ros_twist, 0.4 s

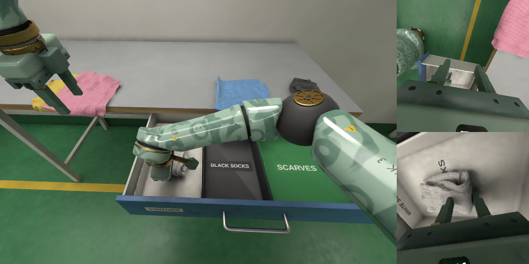R 520 97 35, 25 1 -97, -97 4 -25, 43. L 560 301 286, 9 -1 -100, 100 -1 9, 55. Base. Head 0 48. Camera 252 0 516, 67 0 -74, 0 -100 0

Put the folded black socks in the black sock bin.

right_twist: {linear: {x: -0.021, y: -0.001, z: 0.003}, angular: {x: 0.00, y: 0.00, z: 0.00}}
right_gripper: {position: 0.055}
left_twist: {linear: {x: 0.000, y: 0.000, z: 0.000}, angular: {x: 0.00, y: 0.00, z: 0.00}}
left_gripper: {position: 0.055}
cmd_vel: {linear: {x: 0.000, y: 0.000}, angular: {z: 0.000}}
head: {pan: 0.00, tilt: 0.00}
